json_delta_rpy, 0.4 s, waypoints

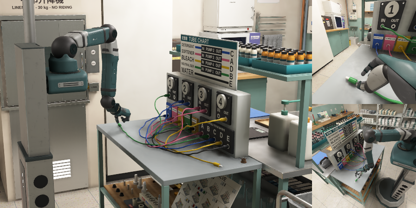R 442 332 41, 3 63 -78, 100 -5 0, 11, tips 15 29 124, 15 65 125, 7 43 74. Camera -392 -2022 707, 40 89 -22, 91 -41 0

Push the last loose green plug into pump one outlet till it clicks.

{"arm": {"position": {"x": 1.9, "y": 21.7, "z": -24.3}, "rotation": {"roll": 0.5, "pitch": -0.1, "yaw": 1.6}, "thumb": {"thumb_x": 0.0, "thumb_y": -0.3, "thumb_z": 0.0}, "index": {"index_x": -0.1, "index_y": -0.1, "index_z": -0.1}, "middle": {"middle_x": 0.0, "middle_y": 0.1, "middle_z": 0.2}}}
